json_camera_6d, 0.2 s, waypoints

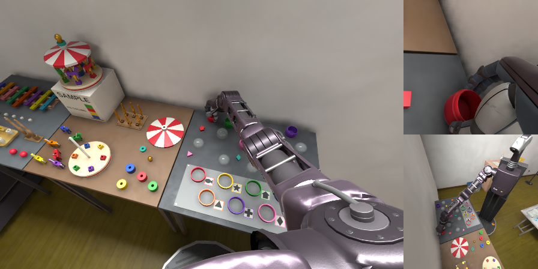R 45 -85 860, 0 58 81, -43 -73 53, 40, tips 13 11 104, 20 64 105, 5 65 105, -8 34 53, -18 33 48. Base. Head -20 54. Camera 678, 0 -58 -81
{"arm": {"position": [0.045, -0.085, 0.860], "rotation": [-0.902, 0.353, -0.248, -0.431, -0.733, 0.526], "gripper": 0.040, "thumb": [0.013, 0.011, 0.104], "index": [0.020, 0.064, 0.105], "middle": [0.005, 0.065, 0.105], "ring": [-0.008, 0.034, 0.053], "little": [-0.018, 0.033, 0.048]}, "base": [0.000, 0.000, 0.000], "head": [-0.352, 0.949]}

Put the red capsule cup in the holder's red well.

{"arm": {"position": [0.045, -0.093, 0.843], "rotation": [-0.902, 0.352, -0.248, -0.431, -0.733, 0.526], "gripper": 0.025, "thumb": [0.014, 0.026, 0.102], "index": [0.019, 0.055, 0.104], "middle": [0.005, 0.056, 0.103], "ring": [-0.008, 0.034, 0.051], "little": [-0.017, 0.032, 0.047]}, "base": [0.000, 0.000, 0.000], "head": [-0.350, 0.947]}
